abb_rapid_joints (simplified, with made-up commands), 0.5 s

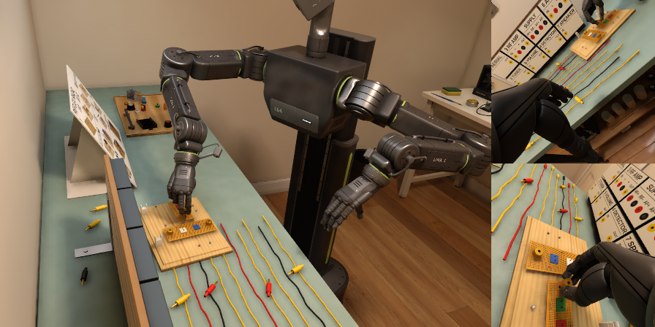R joints 95 20 -111 88 70 -39 41, 579 24 53, 2 -1 -100, 77 64 1, 8, tips 13 27 104, 21 47 106, 5 48 105, -8 36 47, -18 35 43. L joints 131 109 -125 131 83 -64 1, 378 362 116, 0 0 -100, -91 42 0, 81, tips 13 10 103, 18 -89 104, 3 -90 105, -11 -90 102, -24 -88 86. Torso joints 643. Base. Camera 1133 705 679, -66 -58 -48, -69 72 8
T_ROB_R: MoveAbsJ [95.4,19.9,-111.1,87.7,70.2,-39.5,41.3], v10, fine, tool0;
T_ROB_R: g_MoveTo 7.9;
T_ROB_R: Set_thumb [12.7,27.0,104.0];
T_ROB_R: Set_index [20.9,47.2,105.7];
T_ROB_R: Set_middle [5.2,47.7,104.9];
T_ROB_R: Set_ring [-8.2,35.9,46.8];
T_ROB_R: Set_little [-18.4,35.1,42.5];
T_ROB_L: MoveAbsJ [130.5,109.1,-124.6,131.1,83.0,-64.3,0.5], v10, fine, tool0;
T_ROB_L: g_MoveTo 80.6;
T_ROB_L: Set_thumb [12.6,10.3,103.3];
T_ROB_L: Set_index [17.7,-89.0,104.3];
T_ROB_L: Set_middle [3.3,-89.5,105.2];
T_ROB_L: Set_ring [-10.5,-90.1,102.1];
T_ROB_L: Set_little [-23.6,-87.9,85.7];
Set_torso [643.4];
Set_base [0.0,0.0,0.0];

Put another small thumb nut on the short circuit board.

T_ROB_R: MoveAbsJ [95.3,19.2,-111.6,86.9,69.6,-38.7,41.8], v10, fine, tool0;
T_ROB_R: g_MoveTo 0.0;
T_ROB_R: Set_thumb [15.1,40.7,99.3];
T_ROB_R: Set_index [18.6,38.7,102.5];
T_ROB_R: Set_middle [4.8,40.9,102.1];
T_ROB_R: Set_ring [-8.3,35.6,47.0];
T_ROB_R: Set_little [-18.1,35.1,42.5];
T_ROB_L: MoveAbsJ [130.5,109.1,-124.7,131.1,82.9,-64.2,0.5], v10, fine, tool0;
Set_base [0.1,0.1,0.0];
